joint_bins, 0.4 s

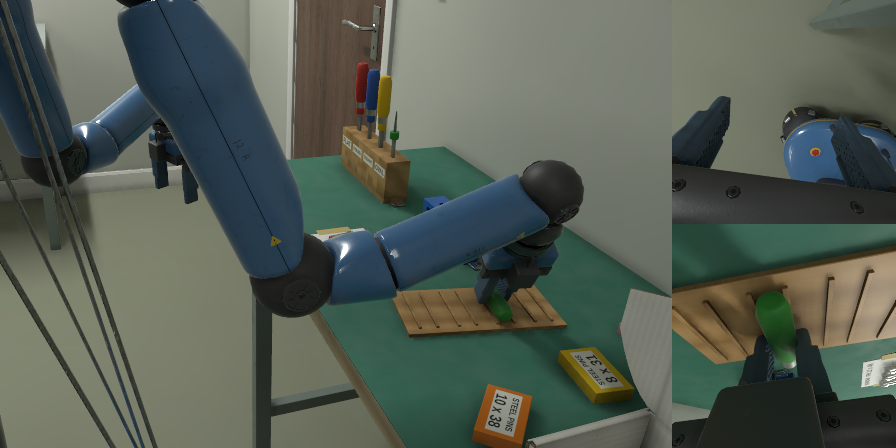R joints 31 15 96 28 -107 104, 515 -363 848, 26 37 -89, -81 58 0, 24. L joints 23 9 96 1 -103 159, 469 376 776, 4 0 -100, 2 -100 0, 94. Torso joints 640. Base. Camera -262 -765 1347, 66 61 -43, 70 -72 5

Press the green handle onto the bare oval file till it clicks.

125 129 149 127 118 126 0 128 128 128 128 128 128 255 128 128 128 128
